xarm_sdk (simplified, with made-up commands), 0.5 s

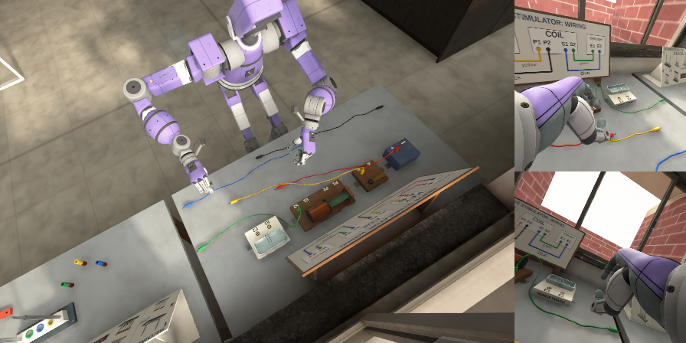R 541 -417 184, 65 13 -75, 76 -9 64, 14, tips 17 26 106, 17 67 108, 6 44 74, -10 41 66. L 578 -86 182, -8 -67 -74, -99 12 0, 14, tips 17 -27 107, 18 -67 108, 6 -44 74, -10 -40 66. Base. Camera 1053 -364 1158, -45 12 -88, 46 88 -12
right.set_servo_cartesian([540.9, -417.4, 183.9, 139.5, -9.1, 90.9])
right.set_gripper_position(126)
right.move_thumb(17.3, 26.4, 106.4)
right.move_index(17.4, 67.4, 107.7)
right.move_middle(6.5, 43.9, 73.8)
right.move_ring(-9.9, 40.6, 65.5)
left.set_servo_cartesian([578.3, -85.8, 181.8, -179.8, -42.1, -97.1])
left.set_gripper_position(120)
left.move_thumb(17.3, -26.6, 106.5)
left.move_index(17.7, -66.7, 107.8)
left.move_middle(6.0, -43.6, 74.1)
left.move_ring(-9.6, -40.4, 66.2)
base.move(0.0, 0.0, 0.0)

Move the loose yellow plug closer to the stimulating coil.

right.set_servo_cartesian([537.9, -427.6, 145.7, 144.1, -22.2, 92.2])
right.move_index(17.3, 67.7, 107.5)
right.move_middle(6.5, 43.9, 73.9)
right.move_ring(-9.9, 40.9, 65.4)
left.move_thumb(17.3, -26.5, 106.6)
left.move_index(17.7, -66.8, 107.8)
left.move_middle(6.0, -43.8, 73.7)
left.move_ring(-9.5, -40.3, 65.5)
base.move(0.1, 0.2, 0.0)
